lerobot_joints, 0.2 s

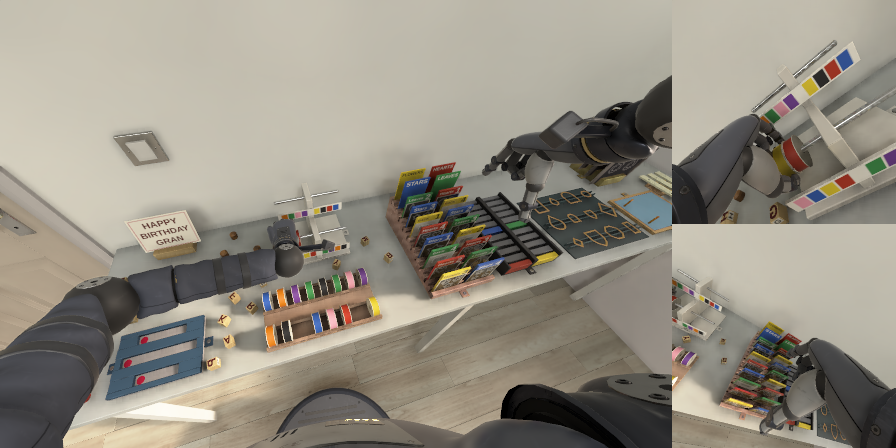R joints 23 107 -8 133 87 -62 45, 411 -349 1208, 0 0 -100, 100 0 0, 72, tips 15 -12 123, 16 105 124, 6 43 74, -10 40 67, -21 39 59. L joints 55 24 -92 92 -4 -76 98, 595 70 889, 36 6 -93, -92 -14 -36, 31, tips 15 -14 124, 15 -76 126, 6 -45 63, -10 -43 56, -22 -42 50. Torso joints 799. Base. Camera 126 -10 1506, 63 -8 -77, -13 -99 0
{"right_j1.pos": 22.8, "right_j2.pos": 107.4, "right_j3.pos": -8.3, "right_j4.pos": 133.0, "right_j5.pos": 87.1, "right_j6.pos": -61.8, "right_j7.pos": 44.7, "right_grip.pos": 75, "right_thumb_x.pos": 15.1, "right_thumb_y.pos": -12.3, "right_thumb_z.pos": 123.0, "right_index_x.pos": 15.6, "right_index_y.pos": 105.5, "right_index_z.pos": 123.8, "right_middle_x.pos": 5.8, "right_middle_y.pos": 43.4, "right_middle_z.pos": 74.0, "right_ring_x.pos": -9.6, "right_ring_y.pos": 40.1, "right_ring_z.pos": 66.5, "right_little_x.pos": -21.1, "right_little_y.pos": 39.0, "right_little_z.pos": 59.2, "left_j1.pos": 54.8, "left_j2.pos": 23.7, "left_j3.pos": -92.1, "left_j4.pos": 91.7, "left_j5.pos": -3.9, "left_j6.pos": -75.6, "left_j7.pos": 97.8, "left_grip.pos": 33, "left_thumb_x.pos": 14.7, "left_thumb_y.pos": -14.1, "left_thumb_z.pos": 124.4, "left_index_x.pos": 14.7, "left_index_y.pos": -76.2, "left_index_z.pos": 125.5, "left_middle_x.pos": 6.2, "left_middle_y.pos": -45.1, "left_middle_z.pos": 62.5, "left_ring_x.pos": -10.0, "left_ring_y.pos": -43.1, "left_ring_z.pos": 55.7, "left_little_x.pos": -21.9, "left_little_y.pos": -41.6, "left_little_z.pos": 50.5, "t1.pos": 799.2, "forward.pos": 0.0, "left.pos": 0.0, "turn_left.pos": 0.0}

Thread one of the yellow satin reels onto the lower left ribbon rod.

{"right_j1.pos": 22.7, "right_j2.pos": 107.4, "right_j3.pos": -8.1, "right_j4.pos": 133.1, "right_j5.pos": 87.1, "right_j6.pos": -61.9, "right_j7.pos": 44.8, "right_grip.pos": 75, "right_thumb_x.pos": 14.9, "right_thumb_y.pos": -12.0, "right_thumb_z.pos": 123.1, "right_index_x.pos": 15.8, "right_index_y.pos": 105.6, "right_index_z.pos": 124.2, "right_middle_x.pos": 5.8, "right_middle_y.pos": 43.4, "right_middle_z.pos": 73.9, "right_ring_x.pos": -9.7, "right_ring_y.pos": 40.2, "right_ring_z.pos": 66.4, "right_little_x.pos": -21.0, "right_little_y.pos": 39.0, "right_little_z.pos": 59.0, "left_j1.pos": 55.0, "left_j2.pos": 22.6, "left_j3.pos": -92.2, "left_j4.pos": 91.0, "left_j5.pos": -3.7, "left_j6.pos": -75.9, "left_j7.pos": 97.8, "left_grip.pos": 35, "left_thumb_x.pos": 14.7, "left_thumb_y.pos": -12.1, "left_thumb_z.pos": 124.4, "left_index_x.pos": 13.7, "left_index_y.pos": -78.2, "left_index_z.pos": 125.5, "left_middle_x.pos": 6.2, "left_middle_y.pos": -45.1, "left_middle_z.pos": 62.4, "left_ring_x.pos": -10.3, "left_ring_y.pos": -42.5, "left_ring_z.pos": 55.8, "left_little_x.pos": -21.5, "left_little_y.pos": -41.7, "left_little_z.pos": 50.4, "t1.pos": 799.2, "forward.pos": 0.0, "left.pos": 0.0, "turn_left.pos": 0.0}
